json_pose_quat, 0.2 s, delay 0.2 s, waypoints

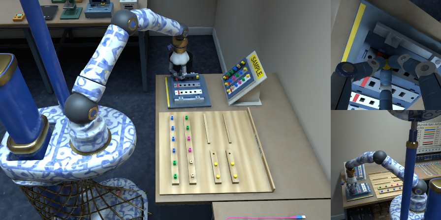R 424 438 66, 1 0 -100, 100 1 1, 7, tips 0 -9 146, 10 6 146, -11 7 146. Base. Camera 349 -694 962, 0 70 -71, 100 -1 -1
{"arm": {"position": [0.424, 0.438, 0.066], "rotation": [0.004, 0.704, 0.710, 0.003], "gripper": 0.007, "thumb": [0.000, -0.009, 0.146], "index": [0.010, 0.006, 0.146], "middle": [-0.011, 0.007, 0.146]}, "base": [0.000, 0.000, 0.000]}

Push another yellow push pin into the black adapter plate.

{"arm": {"position": [0.425, 0.438, 0.068], "rotation": [0.005, 0.704, 0.710, 0.002], "gripper": 0.000, "thumb": [0.000, -0.002, 0.142], "index": [0.002, 0.001, 0.140], "middle": [-0.001, 0.000, 0.140]}}
